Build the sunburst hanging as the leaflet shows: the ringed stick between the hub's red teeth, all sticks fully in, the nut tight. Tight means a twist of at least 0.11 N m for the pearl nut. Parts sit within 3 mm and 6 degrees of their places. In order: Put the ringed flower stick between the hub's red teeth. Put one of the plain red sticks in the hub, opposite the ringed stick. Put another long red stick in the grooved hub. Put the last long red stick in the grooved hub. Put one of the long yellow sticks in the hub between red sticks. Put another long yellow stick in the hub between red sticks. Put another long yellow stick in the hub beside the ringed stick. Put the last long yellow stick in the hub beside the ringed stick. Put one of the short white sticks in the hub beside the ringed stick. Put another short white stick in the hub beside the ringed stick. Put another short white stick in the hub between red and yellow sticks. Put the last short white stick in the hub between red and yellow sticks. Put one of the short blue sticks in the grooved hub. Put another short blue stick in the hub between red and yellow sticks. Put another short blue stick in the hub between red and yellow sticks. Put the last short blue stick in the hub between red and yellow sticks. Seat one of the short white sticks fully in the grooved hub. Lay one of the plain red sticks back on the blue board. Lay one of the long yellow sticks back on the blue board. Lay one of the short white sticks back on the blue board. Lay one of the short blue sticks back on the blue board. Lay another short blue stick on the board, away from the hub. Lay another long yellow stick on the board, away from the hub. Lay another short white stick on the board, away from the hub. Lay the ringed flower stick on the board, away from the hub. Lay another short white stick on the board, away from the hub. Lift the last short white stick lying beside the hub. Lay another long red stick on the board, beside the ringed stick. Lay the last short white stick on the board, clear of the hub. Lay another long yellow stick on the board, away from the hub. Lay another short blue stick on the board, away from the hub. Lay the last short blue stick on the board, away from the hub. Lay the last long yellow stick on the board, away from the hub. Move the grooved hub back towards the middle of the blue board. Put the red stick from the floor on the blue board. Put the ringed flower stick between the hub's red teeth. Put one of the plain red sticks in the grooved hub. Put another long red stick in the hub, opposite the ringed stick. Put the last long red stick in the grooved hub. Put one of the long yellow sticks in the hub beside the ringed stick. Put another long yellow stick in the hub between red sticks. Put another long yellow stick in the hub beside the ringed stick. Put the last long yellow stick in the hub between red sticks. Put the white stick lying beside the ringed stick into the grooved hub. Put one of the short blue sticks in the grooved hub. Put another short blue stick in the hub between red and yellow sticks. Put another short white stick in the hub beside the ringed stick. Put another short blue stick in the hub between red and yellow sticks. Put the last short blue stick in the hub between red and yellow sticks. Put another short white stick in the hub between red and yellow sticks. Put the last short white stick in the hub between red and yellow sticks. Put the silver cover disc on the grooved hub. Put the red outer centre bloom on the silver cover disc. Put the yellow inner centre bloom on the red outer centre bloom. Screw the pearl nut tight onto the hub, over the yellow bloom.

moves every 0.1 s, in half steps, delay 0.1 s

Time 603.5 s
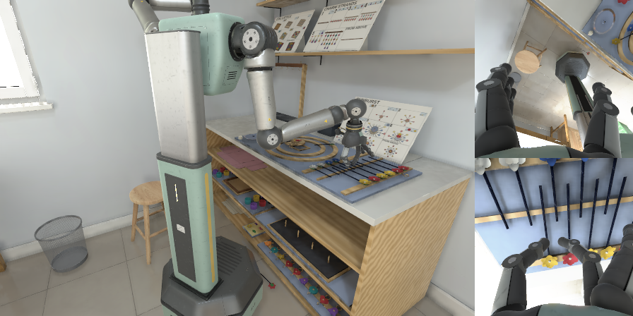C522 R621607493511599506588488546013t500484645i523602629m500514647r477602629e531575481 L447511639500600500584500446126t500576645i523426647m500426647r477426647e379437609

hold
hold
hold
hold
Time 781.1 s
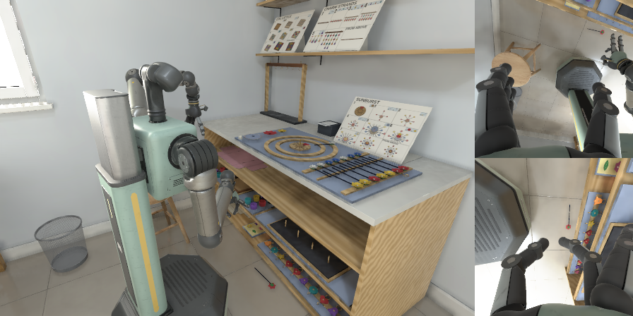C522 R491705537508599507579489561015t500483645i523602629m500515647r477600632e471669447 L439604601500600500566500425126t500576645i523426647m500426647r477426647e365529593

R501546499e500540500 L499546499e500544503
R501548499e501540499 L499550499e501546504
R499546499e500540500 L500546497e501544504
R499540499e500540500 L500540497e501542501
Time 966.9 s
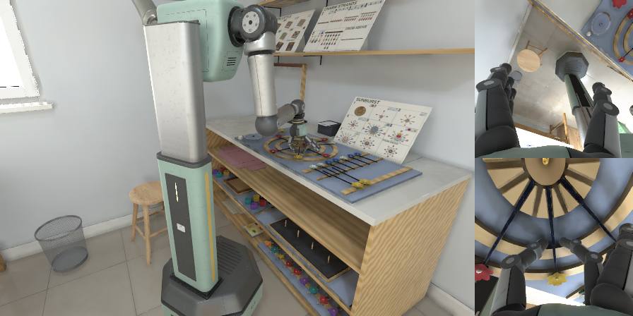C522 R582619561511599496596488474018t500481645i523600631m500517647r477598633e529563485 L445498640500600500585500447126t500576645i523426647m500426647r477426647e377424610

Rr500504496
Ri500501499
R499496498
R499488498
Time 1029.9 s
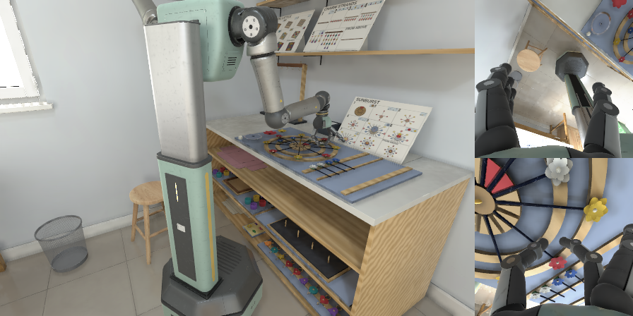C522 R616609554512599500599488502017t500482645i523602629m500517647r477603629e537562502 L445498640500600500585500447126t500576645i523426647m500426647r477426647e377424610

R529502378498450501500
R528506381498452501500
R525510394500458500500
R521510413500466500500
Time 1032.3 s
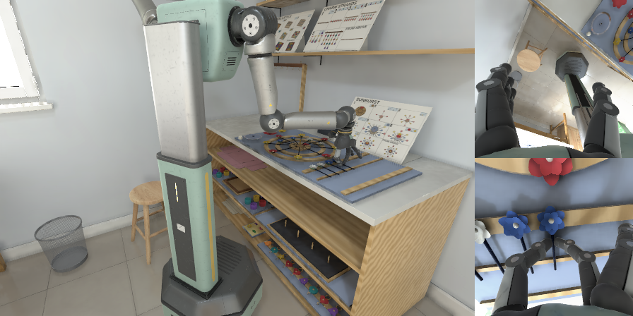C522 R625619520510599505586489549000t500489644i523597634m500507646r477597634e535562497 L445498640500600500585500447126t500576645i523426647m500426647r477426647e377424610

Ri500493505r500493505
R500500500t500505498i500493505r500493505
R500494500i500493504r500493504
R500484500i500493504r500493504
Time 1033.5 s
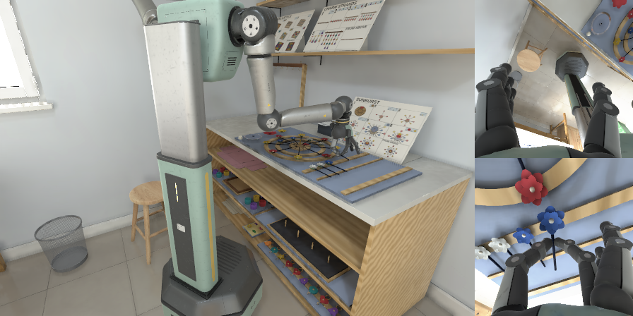C522 R622609528512599501599488511000t500489644i523578645m500507646r477579645e532563499 L445498640500600500585500447126t500576645i523426647m500426647r477426647e377424610

R483500551500584500500
R480500555502588499500
R481500556501588497500
R483500555500588500500
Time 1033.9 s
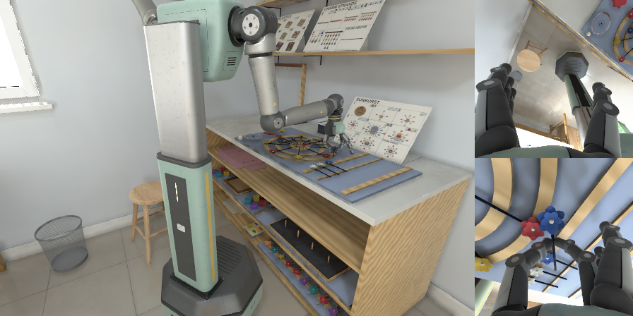C522 R618609539510599493585488449000t500489644i523578645m500507646r477578645e537562494 L445498640500600500585500447126t500576645i523426647m500426647r477426647e377424610

R483500555500590500500
R483498555502590499500
R482498554501588497500
R482498554500588500500
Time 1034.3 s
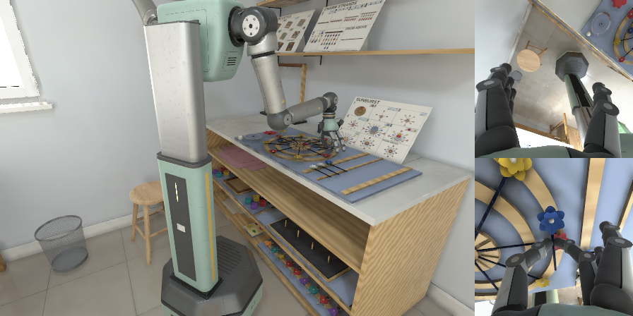C522 R614609553503599488526488404000t500489644i523578645m500507646r477578645e544560498 L445498640500600500585500447126t500576645i523426647m500426647r477426647e377424610

R482498554500588500500e521488543
R482500554500588500500
R484504548499580498500
R487508540499570498500
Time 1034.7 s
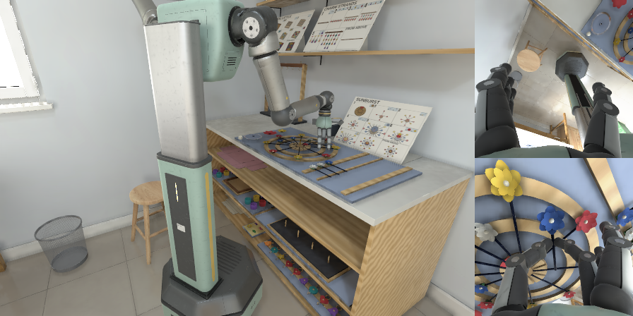C522 R611610564497599488470488405000t500489644i523578645m500507646r477578645e548558507 L445498640500600500585500447126t500576645i523426647m500426647r477426647e377424610

R488514530502556499500
R490516525502542499500
R494512514500526500500
R496508506500514500500
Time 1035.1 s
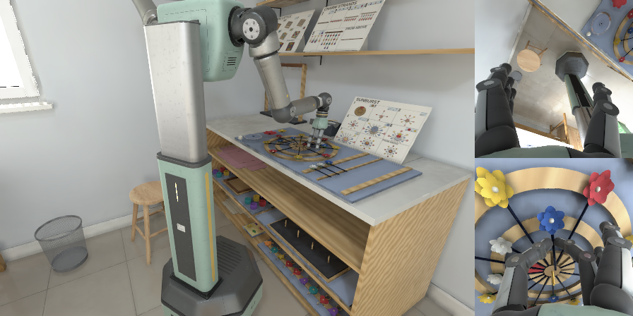C522 R609613569493599490440488421000t500489644i523578645m500507646r477578645e549556512 L445498640500600500585500447126t500576645i523426647m500426647r477426647e377424610

R498504501
hold
hold
R497508499
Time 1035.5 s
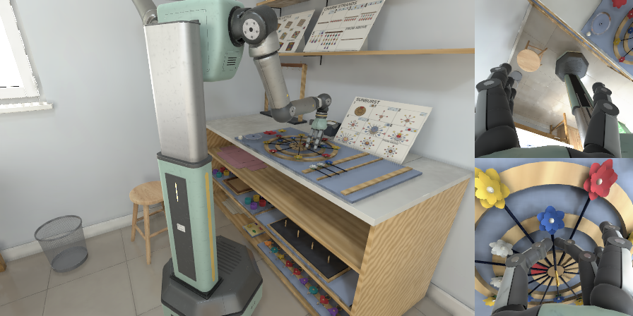C522 R609614570493599491438489422000t500489644i523578645m500507646r477578645e548556513 L445498640500600500585500447126t500576645i523426647m500426647r477426647e377424610

R496516500
R496516500
R500512500
R499510498
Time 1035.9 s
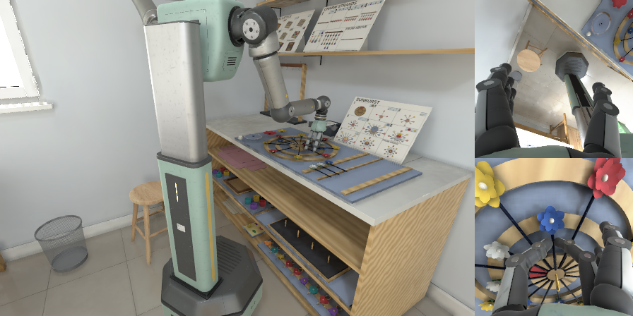C522 R608618570493599491439489422000t500489644i523578645m500507646r477578645e547556514 L445498640500600500585500447126t500576645i523426647m500426647r477426647e377424610

R499506498
R496504500
R495500503
hold
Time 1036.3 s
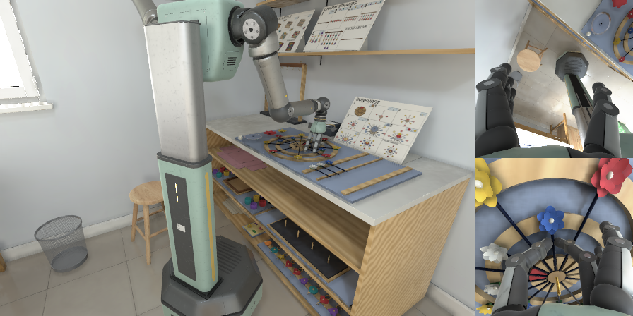C522 R607618571493599491439489422000t500489644i523578645m500507646r477578645e547556514 L445498640500600500585500447126t500576645i523426647m500426647r477426647e377424610

R497498499
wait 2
Rt500504498m500494497
Rt500502499m500498499
Rt500499500m500501500
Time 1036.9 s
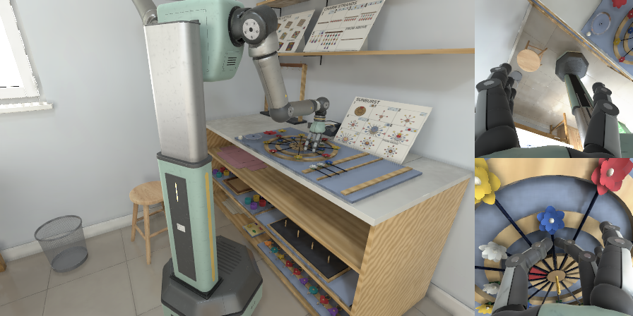C522 R607618571493599491439489422001t500489644i523578645m500508647r477578645e547557514 L445498640500600500585500447126t500576645i523426647m500426647r477426647e377424610

hold
Rt500499500
Rt500498500m500501500
Rt500496500m500503500
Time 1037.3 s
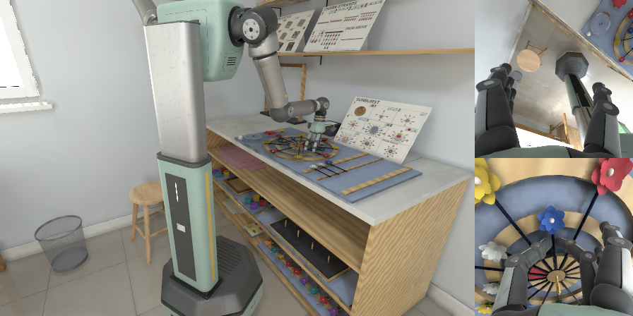C522 R607618571493599491439489422004t500487644i523578645m500509647r477578645e547557514 L445498640500600500585500447126t500576645i523426647m500426647r477426647e377424610

Rt500493500i500508496m500508499r500508496
Ri500514492r500514492
Rt500497500i500514492m500505500r500517489
Ri500513491r500516489
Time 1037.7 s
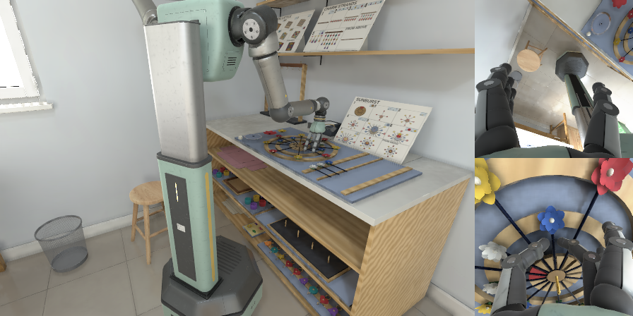C522 R607618571493599491439489422016t500482645i523589639m500516646r477590639e547557514 L445498640500600500585500447126t500576645i523426647m500426647r477426647e377424610

R499490498i500512491r500512491
R499480498500498500500i500510492
R500468496500496500500r500504497
R501462493500492500500
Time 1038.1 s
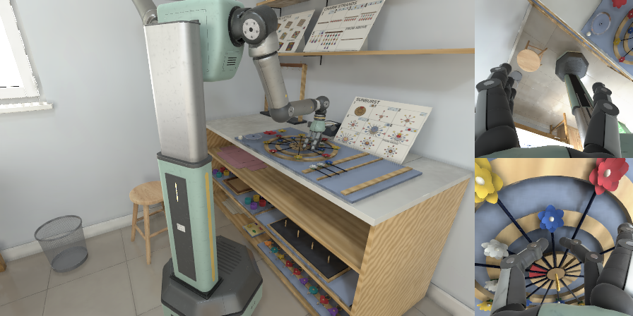C522 R607616571494599490439489421017t500482645i523600631m500517647r477601631e548557513 L445498640500600500585500447126t500576645i523426647m500426647r477426647e377424610

R503468483500480500500
R504480471501464502500
R504490458501446502500
R505492448500432500500
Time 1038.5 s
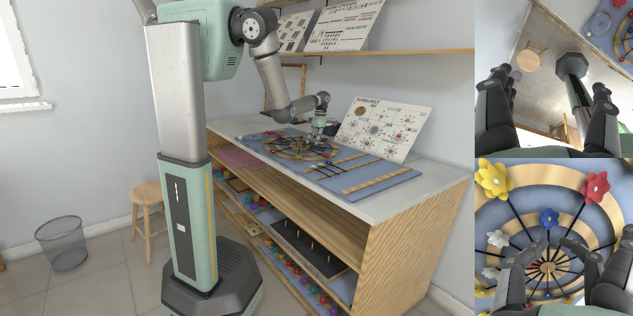C522 R608610567495599490457489411017t500482645i523602629m500517647r477602629e547558507 L445498640500600500585500447126t500576645i523426647m500426647r477426647e377424610

R505496439500420500500
R507498434501412502500
R505500430499406503500e460514460
R505498430500406500500
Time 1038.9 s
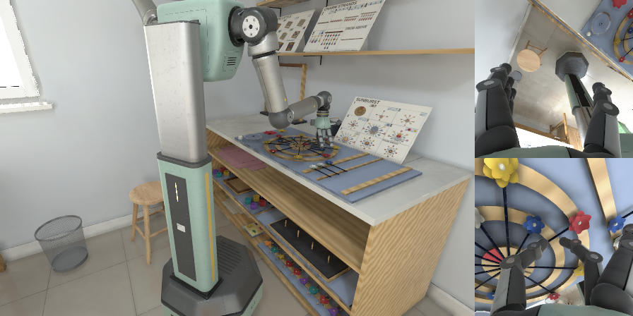C522 R609609553502599489518488402017t500482645i523602629m500517647r477602629e541561497 L445498640500600500585500447126t500576645i523426647m500426647r477426647e377424610

R506498432500408500500
R507500429500406500500
R507500429501406502500
R505498430501408502500
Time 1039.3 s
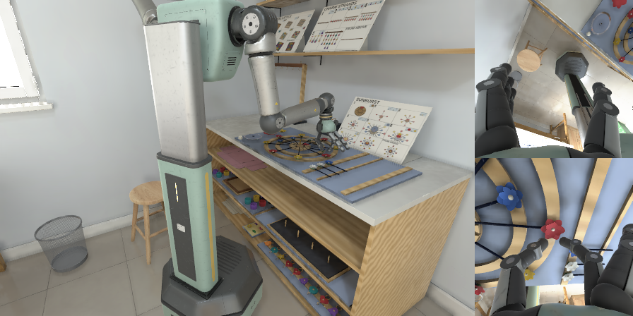C522 R611609539509599493578488438017t500482645i523602629m500517647r477602629e530563491 L445498640500600500585500447126t500576645i523426647m500426647r477426647e377424610

R505498430500406500500
R508500431500406500500
R506504436498414501500
R504510442498424501500
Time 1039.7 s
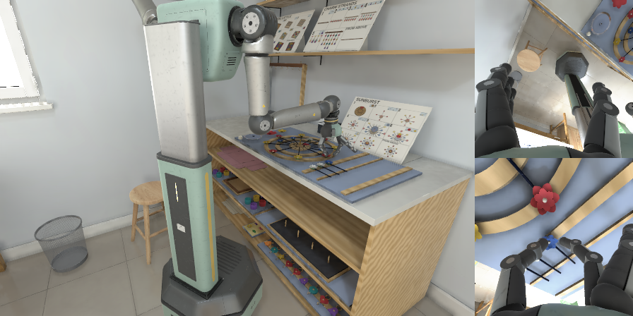C522 R612609524512599500599488503017t500482645i523602629m500517647r477602629e521564497 L445498640500600500585500447126t500576645i523426647m500426647r477426647e377424610

R505510453500438500500
R503510465500452500500
R502512477498470501500
R502514486498484501500
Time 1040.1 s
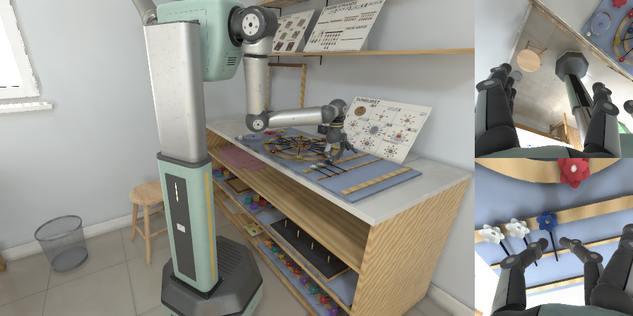C522 R613612515511599505589488545017t500482645i523602629m500517647r477602629e521563502 L445498640500600500585500447126t500576645i523426647m500426647r477426647e377424610

R501508493500494500500
hold
hold
hold
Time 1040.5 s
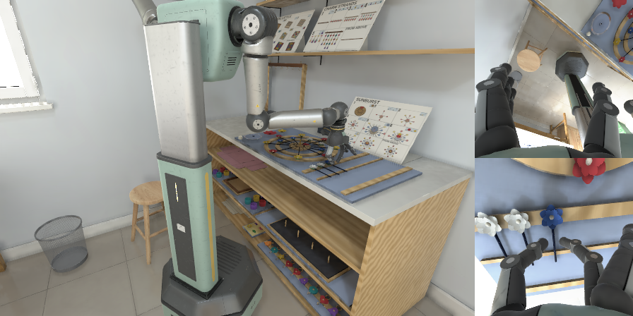C522 R613614514510599505587489549017t500482645i523602629m500517647r477602629e521563501 L445498640500600500585500447126t500576645i523426647m500426647r477426647e377424610

R501514497t500503500m500497500
R502526499t500504500m500495500
R502528499m500495500
R499522498t500504500m500495500
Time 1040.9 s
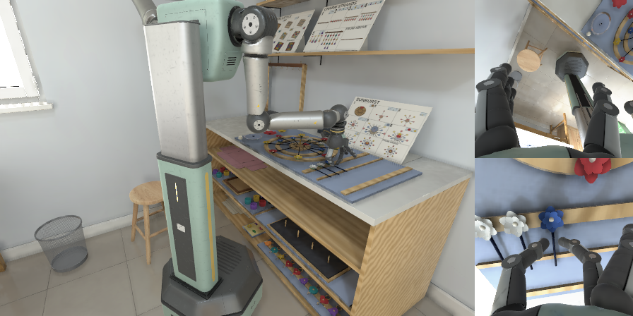C522 R614618514510599505587489549011t500484645i523602629m500513647r477602629e522564498 L445498640500600500585500447126t500576645i523426647m500426647r477426647e377424610

R499512498t500504500m500495500
Rt500504501m500495500
Rt500504501m500495500
Rt500504501m500495500
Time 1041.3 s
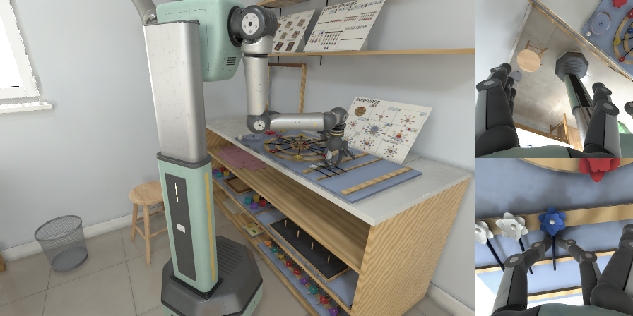C522 R614619514510599505587489549002t500488645i523602629m500508647r477602629e522564497 L445498640500600500585500447126t500576645i523426647m500426647r477426647e377424610

Rt500501499m500496498
Rt500504497i500496503m500491495r500498502
Rt500505497i500494505m500490495r500494505
Rt500507497i500494505r500493506
Ri500494505r500493505
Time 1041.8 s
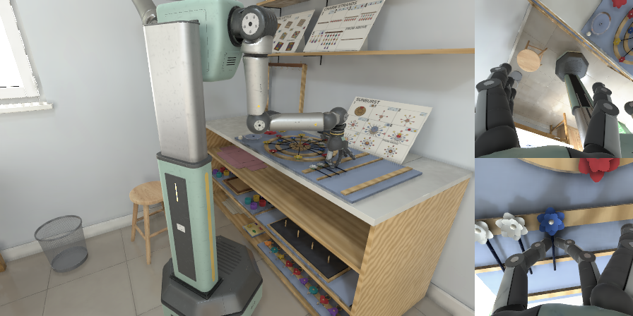C522 R614619514510599505587489549001t500488644i523598633m500507646r477599632e522564497 L445498640500600500585500447126t500576645i523426647m500426647r477426647e377424610

Ri500494505r500494505
Rt500506498i500493505r500493505
Ri500493504r500493504
Ri500493504r500494504e494500496
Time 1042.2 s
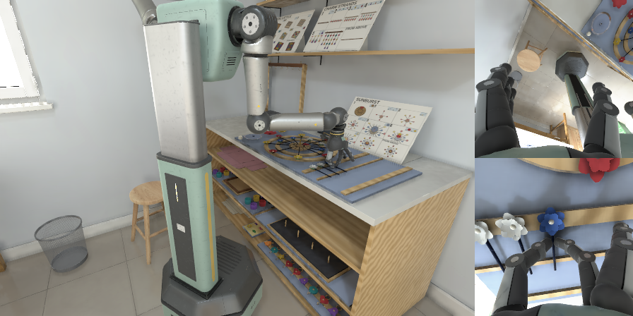C522 R614619514510599505587489549000t500489644i523591638m500507646r477592638e522564497 L445498640500600500585500447126t500576645i523426647m500426647r477426647e377424610

Ri500493504r500495503
Ri500493504r500494503e487500493
Ri500493504r500496502
Rr500496502
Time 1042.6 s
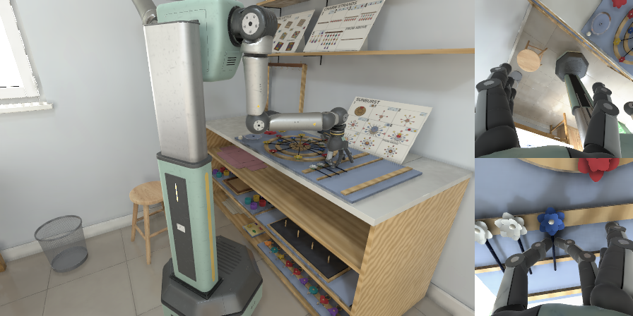C522 R614619514510599505587489549000t500489644i523583643m500507646r477584642e520564496 L445498640500600500585500447126t500576645i523426647m500426647r477426647e377424610

Ri500497501m500490496r500496502e493502490
hold
hold
Ri500499500r500498501
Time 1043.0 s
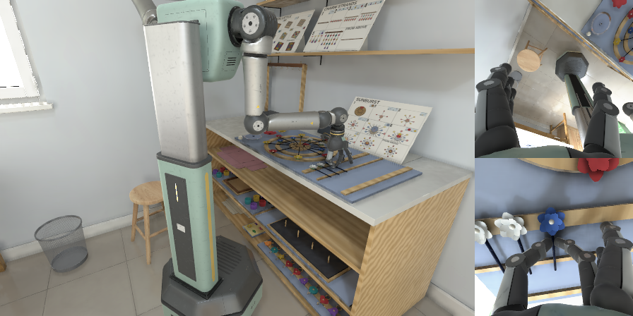C522 R614619514510599505587489548000t500489644i523579645m500507647r477580645e519564495 L445498640500600500585500447126t500576645i523426647m500426647r477426647e377424610

Re507500492
hold
hold
R499492498e516500492
